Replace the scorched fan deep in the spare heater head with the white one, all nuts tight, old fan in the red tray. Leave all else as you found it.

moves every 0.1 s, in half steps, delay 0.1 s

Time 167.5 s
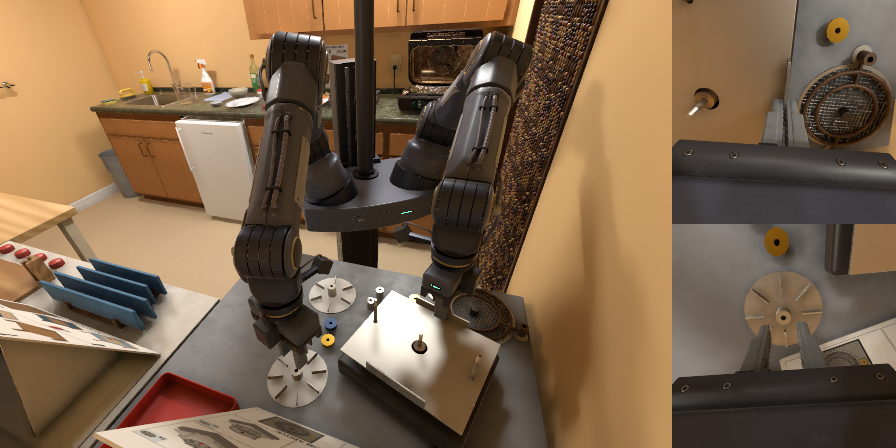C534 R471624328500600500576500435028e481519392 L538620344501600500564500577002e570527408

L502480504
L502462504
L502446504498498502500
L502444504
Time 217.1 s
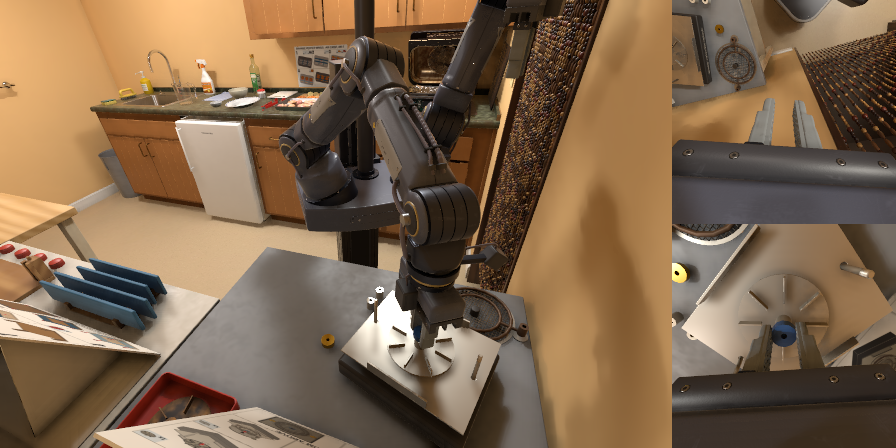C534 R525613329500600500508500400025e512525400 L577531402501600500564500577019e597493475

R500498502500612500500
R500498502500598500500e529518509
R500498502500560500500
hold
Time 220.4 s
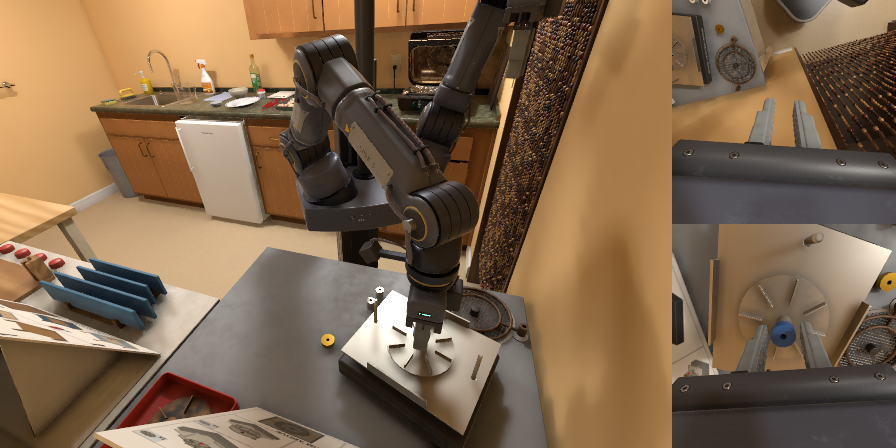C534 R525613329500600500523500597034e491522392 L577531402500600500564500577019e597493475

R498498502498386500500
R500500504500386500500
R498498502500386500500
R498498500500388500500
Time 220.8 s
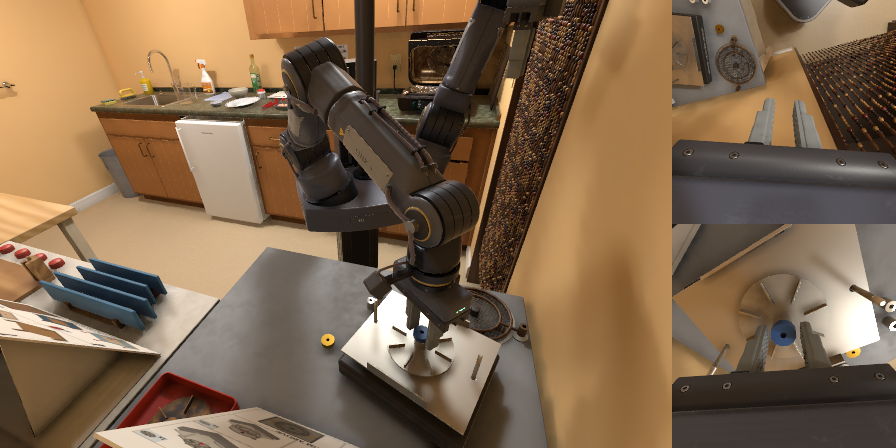C534 R525613329500600500444500583034e487523390 L577531402500600500564500577019e597493475

R498498500498394500500
R500500502498418500500
R500498502500460500500
hold
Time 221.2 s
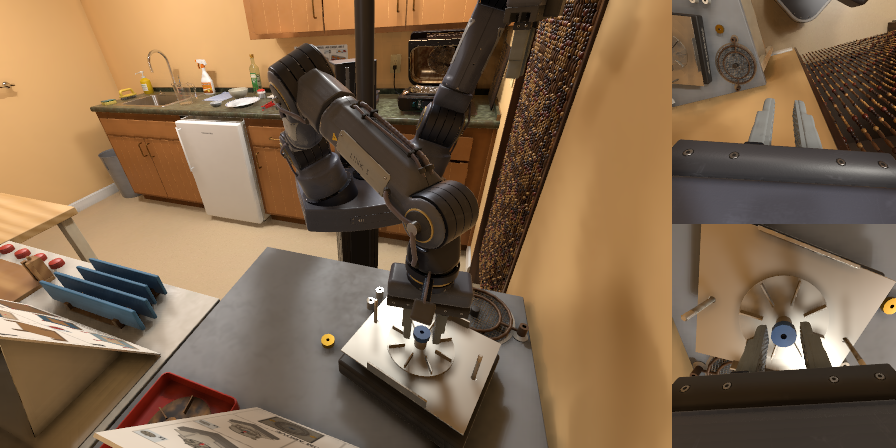C534 R525613329500600499403500524034e482525388 L577531402500600500564500577019e597493475

R498498502500500500500
R498500502500500500466
hold
hold
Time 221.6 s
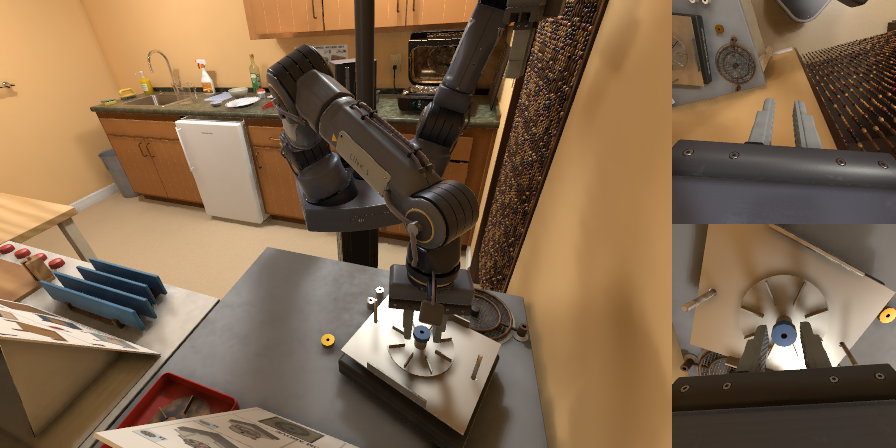C534 R525613329500600500402500519034e482525388 L577531402500600500564500577019e597493475

hold
hold
hold
R500498502500522500500
R500498502500560500500
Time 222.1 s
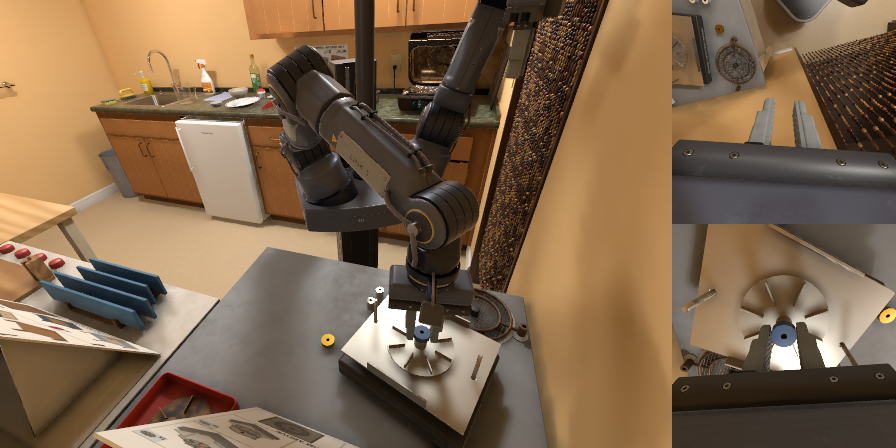C534 R525613329500600500402500519026e482525388 L577531402500600500564500577019e597493475

R500498502500594500500
R500498502500608500500
R500498502500614500500
R500498502500614500500
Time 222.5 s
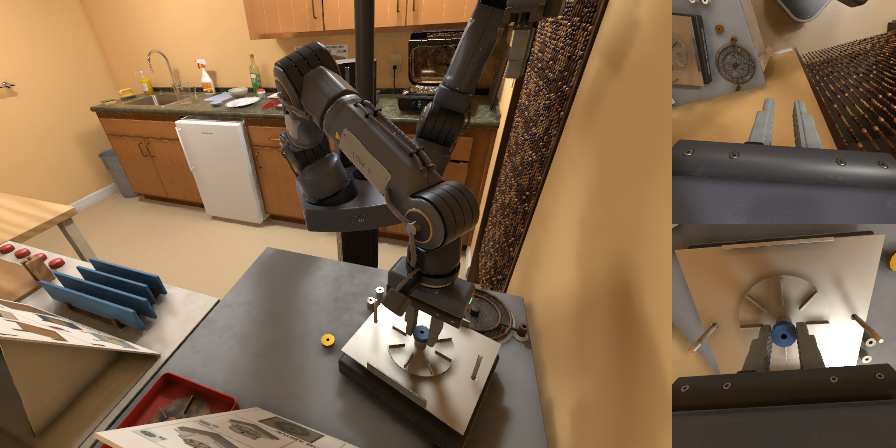C534 R525614329500600500429500570026e485524389 L577531402501600500564500577019e597493475

R500498502500614500500
R500498502500614500500
R500498502500616500500e534494514
R500498502500614500500
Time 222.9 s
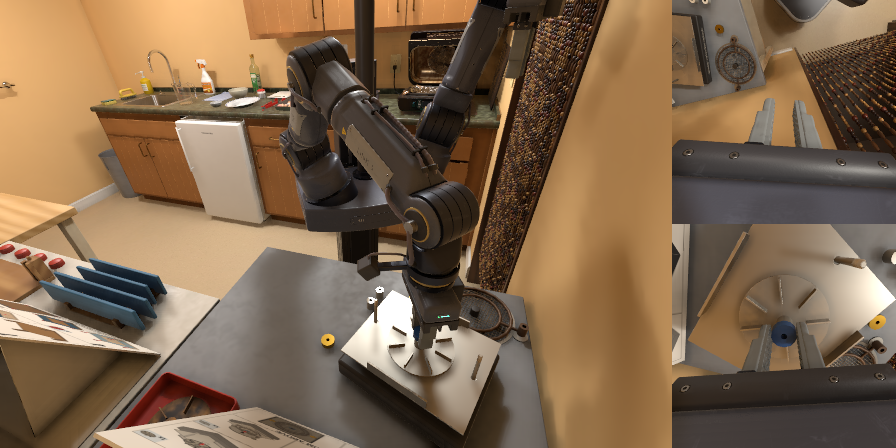C534 R525614329500600500504500600026e490523391 L577531402501600500564500577019e597493475

R500498502500614500500
R500498502500614500500
R500498502500618500500
R500498502500616500500
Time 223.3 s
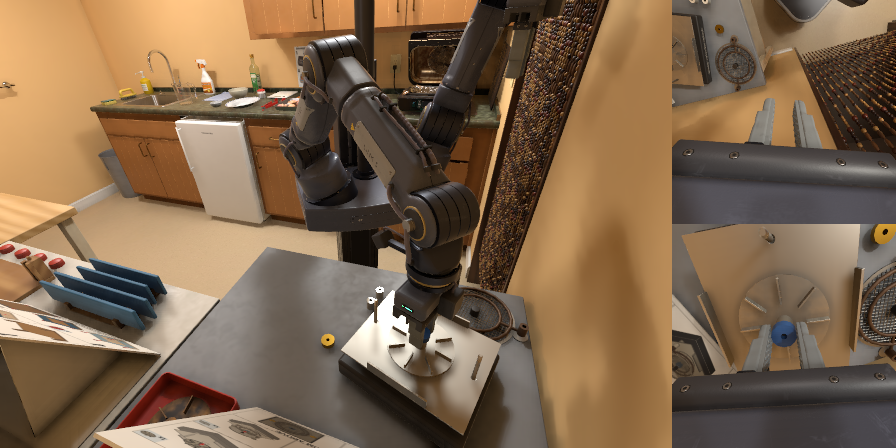C534 R525614329500600500576500564026e496522394 L577531402501600500564500577019e597493475

R500498502500614500500
R500498502500612500500
R500498502500614500500
R500498502500614500500
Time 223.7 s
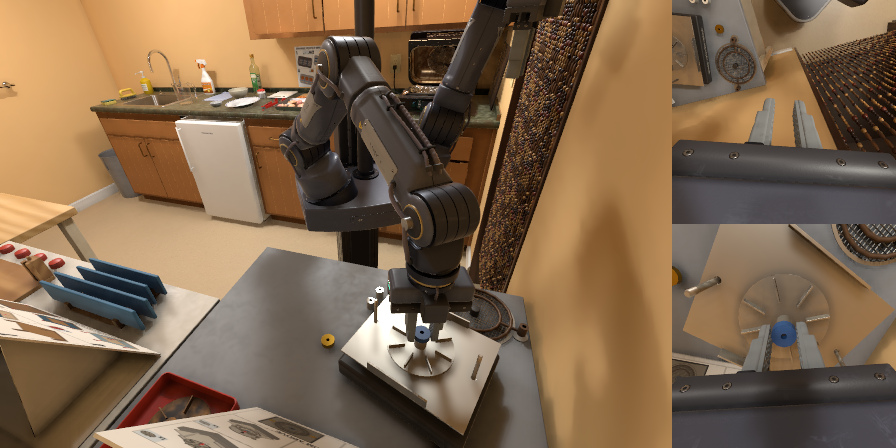C534 R525614329500600500599500486026e502522396 L577531402501600500564500577019e597493475

R500498502500614500500e536510512
R500498502500616500500
R500498502500614500500
R500498502500614500500
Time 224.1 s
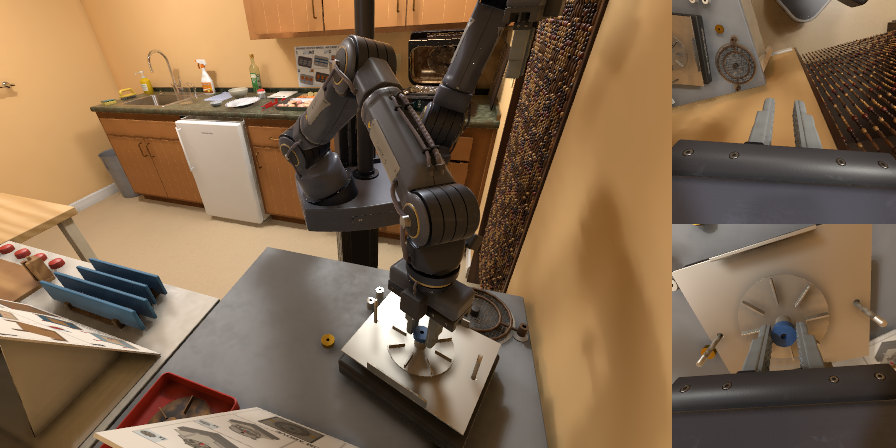C534 R525614329500600500556500417026e509523399 L577531402501600500564500577019e597493475

R500498502500616500500
R500498502500616500500
R500498502500610500500
R500498502500608500500
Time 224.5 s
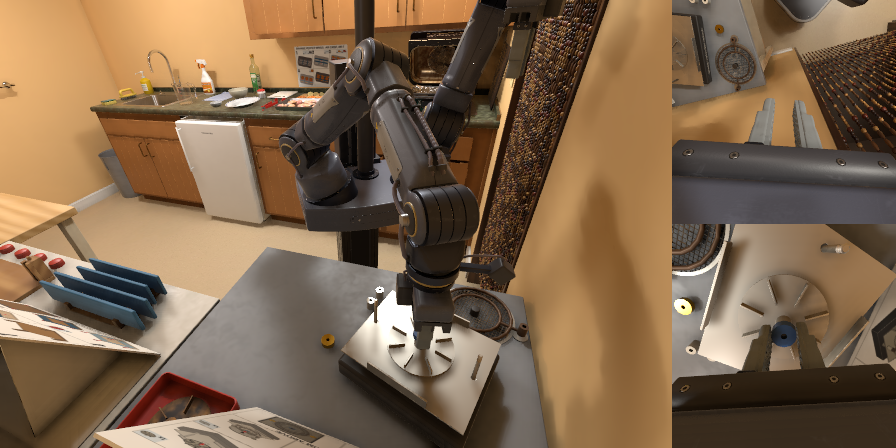C534 R525614329500600500477500403026e514526401 L577531402501600500564500577019e597493475

R500498502500582500500
R500498502500538500500
R500498502500510500500
hold
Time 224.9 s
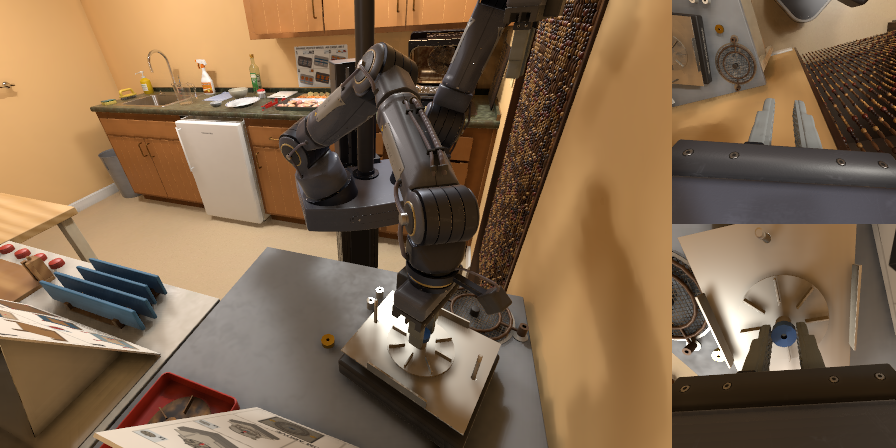C534 R525614329500600500428500430026e518528402 L577531402501600500564500577019e597493475

hold
R500498502500498500510
R500498502500498500508
hold
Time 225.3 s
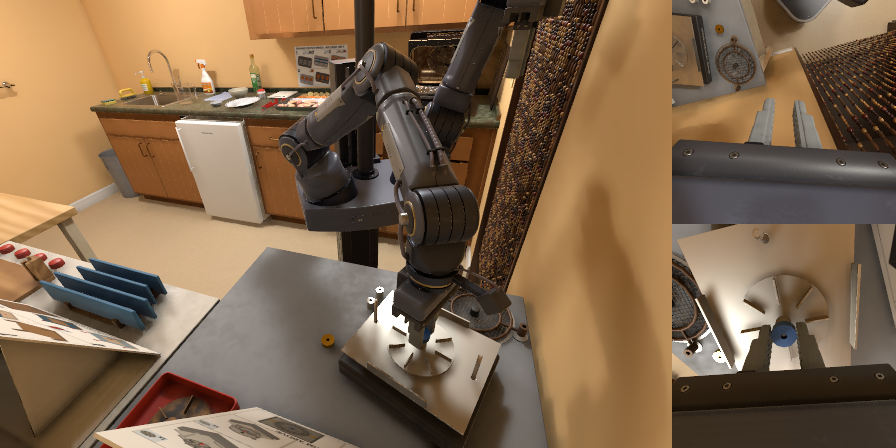C534 R525614329500600500428500431027e518528402 L577531402500600500564500577019e597493475

hold
R496500502500478500500e500502500
R496500502500440500500
R496498502500406500500
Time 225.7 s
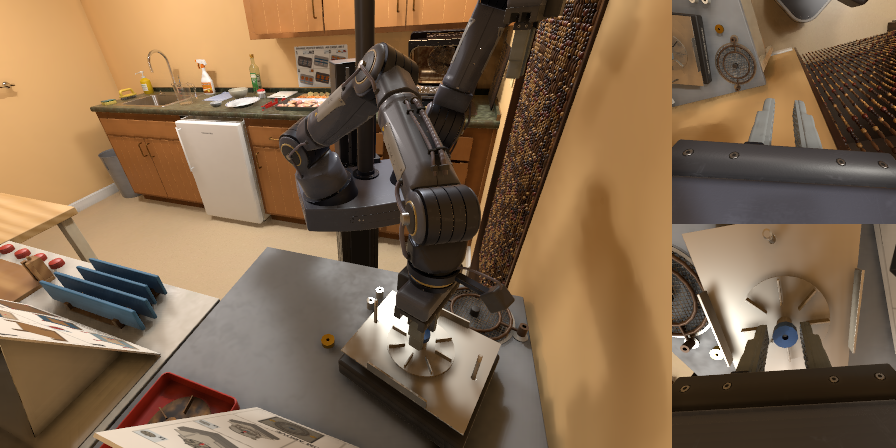C534 R525614329500600500436500423034e518528402 L577531402500600500564500577019e597493475

R498498502500392500500
R498498502500388500500
R498498502500384500500
R498498502500384500500
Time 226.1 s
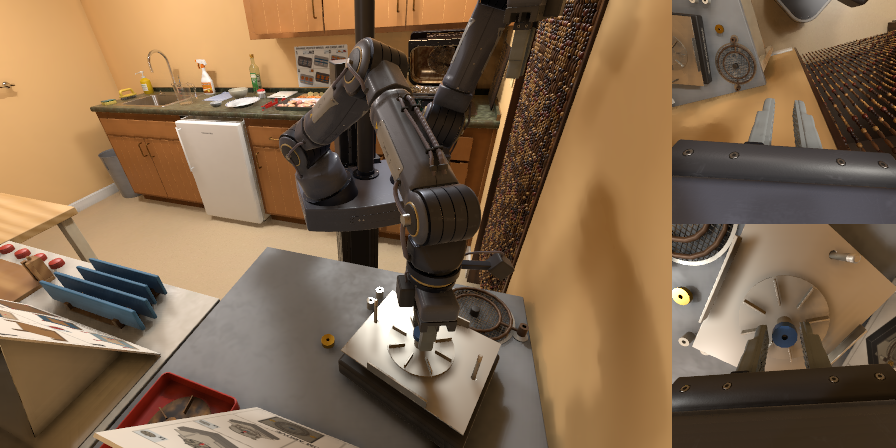C534 R525614329500600500509500400034e513525400 L577531402500600500564500577019e597493475

R498498502500386500500
R498498502500386500500e477494489
R498498500500384500500
R500500502500386500500
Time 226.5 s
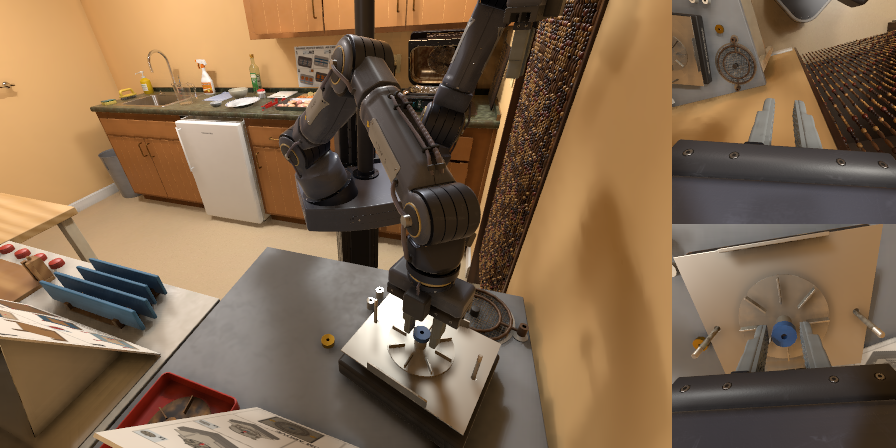C534 R525614329500600500580500440034e507523398 L577531402500600500564500577019e597493475

R498498500500388500500
R498498502500386500500
R498498502500386500500
R498498502500384500500
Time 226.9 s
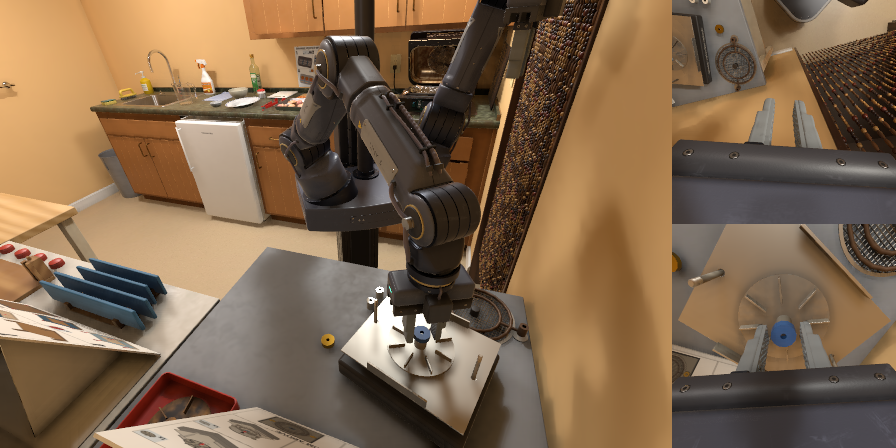C534 R525614329500600500598500519034e501522396 L577531402500600500564500577019e597493475

R498500502500386500500
R498500502500386500500
R500498502500384500500
R500498502500386500500e481506490
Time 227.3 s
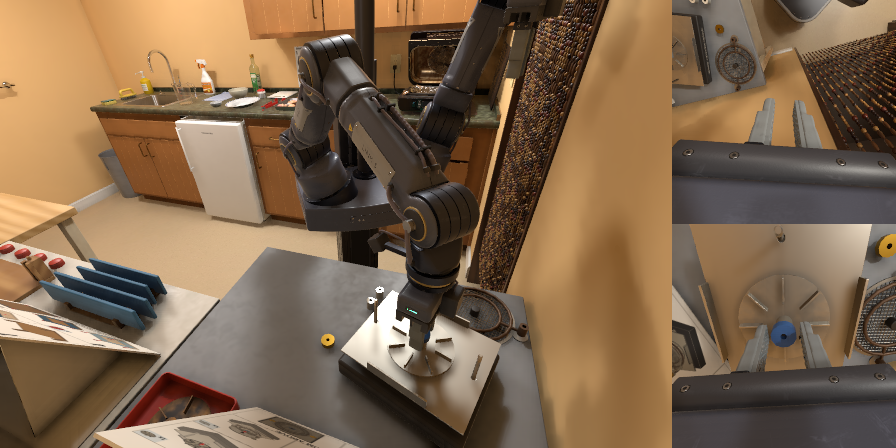C534 R525614329500600500552500585034e494522393 L577531402500600500564500577019e597493475

R498498502500384500500
R498498502500386500500
R500498502500386500500
R498500502498386500500
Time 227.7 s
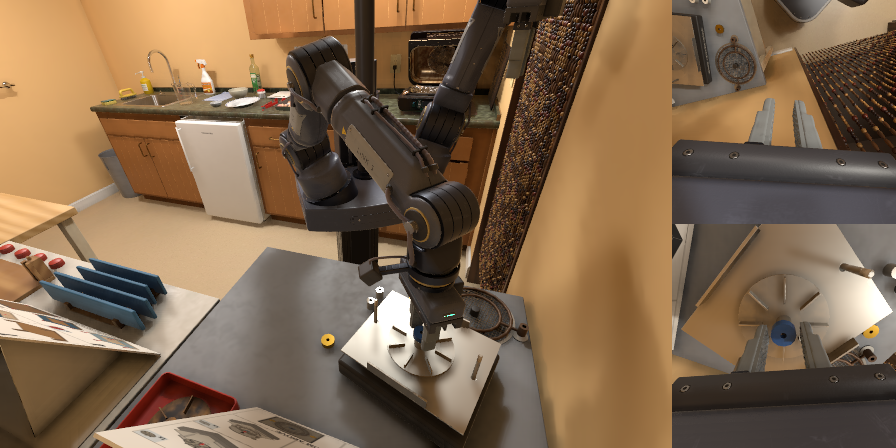C534 R525614329500600500472500596034e489523391 L577531402500600500564500577019e597493475

R498500502498384500500
R498498502500388500500
R500498502500396500500
R500498502500418500500
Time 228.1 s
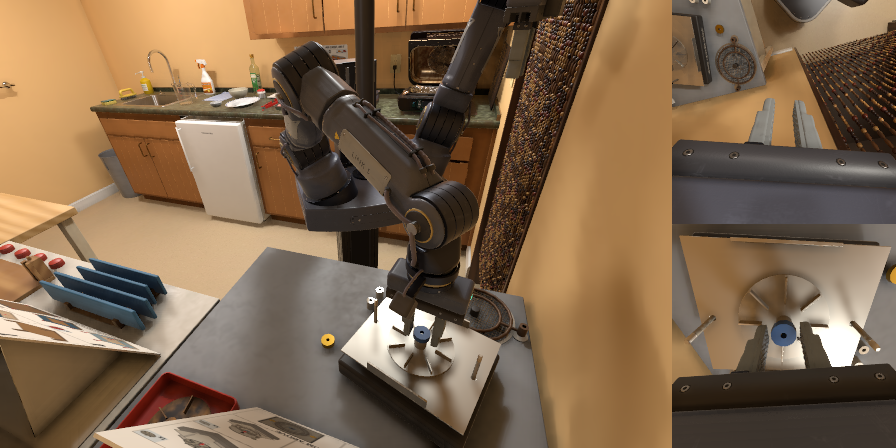C534 R525614329500600500411500545034e484524389 L577531402500600500564500577019e597493475

R498498502500458500500
hold
hold
R500500502500500500466
hold
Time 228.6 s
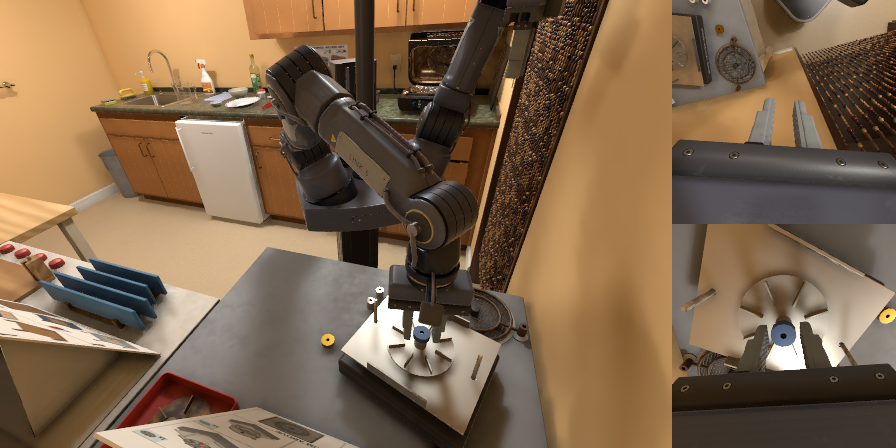C534 R525614329500600500402500519034e481525388 L577531402500600500564500577019e597493475

R500498502
hold
hold
hold
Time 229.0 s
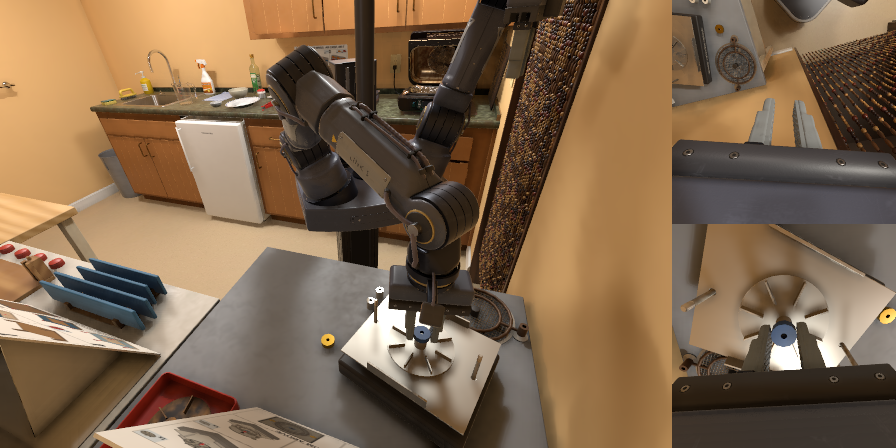C534 R525614329500600500402500519026e482526387 L577531402500600500564500577019e597493475

R500498502500522500500
R500498502500562500500
R500498502500594500500
R500498502500610500500
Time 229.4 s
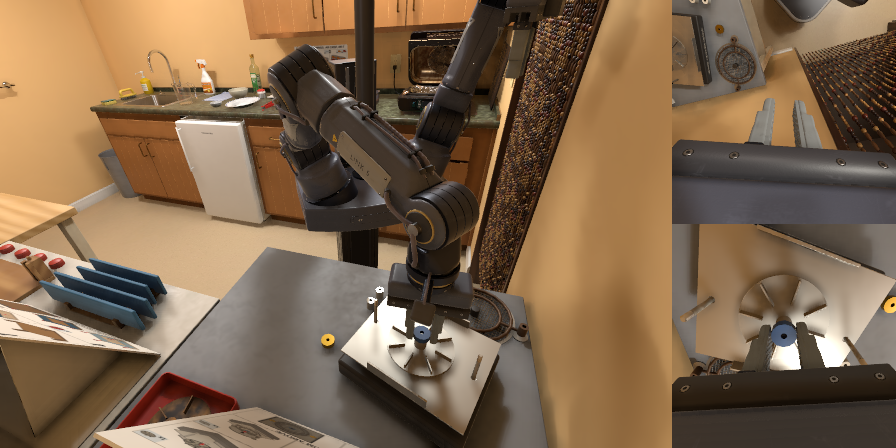C534 R525614329500600500407500537026e483525388 L577531402501600500564500577019e597493475

R500498502498612500500
R500498502498612500500e532492514
R500498502500616500500
R500498502500616500500
